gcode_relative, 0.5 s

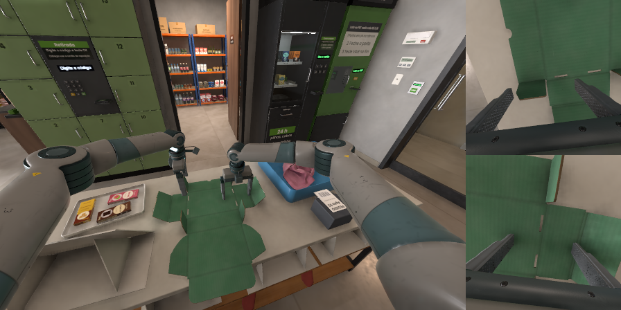R 676 -128 15, 0 0 -100, 4 -100 0, 120. L 753 127 65, 0 0 -100, -100 -4 0, 128. Base. Camera 139 -15 629, 82 -14 -56, -17 -99 0

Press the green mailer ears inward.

T1 G91 G1 X0.0 Y0.0 Z0.0 A0.0 B0.0 C0.0 S120.3
T2 G91 G1 X-57.8 Y-2.0 Z26.4 A0.1 B3.1 C0.0 S128.0
